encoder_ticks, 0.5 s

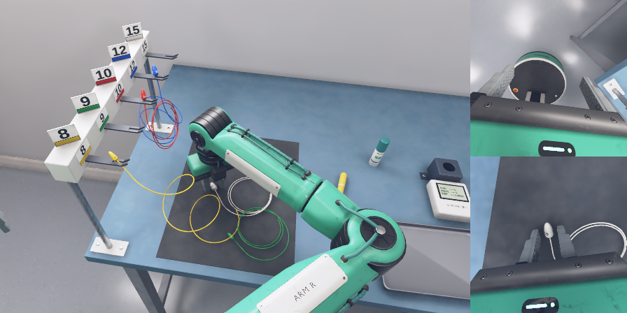R joints 67 86 -63 110 90 -94 25, 465 -525 19, 0 0 -100, -4 -100 0, 29. L joints 101 16 -85 101 102 -96 86, 500 -25 120, 0 0 -100, 0 -100 0, 110. Torso joints 472. Camera 0 -321 733, 56 -32 -76, -47 -88 2
2812,3031,1330,3296,3067,976,2336,29,3198,2232,1085,3198,3210,954,3027,110,472

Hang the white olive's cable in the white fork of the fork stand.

2808,3031,1328,3294,3066,982,2335,0,3198,2232,1085,3198,3210,954,3026,110,472
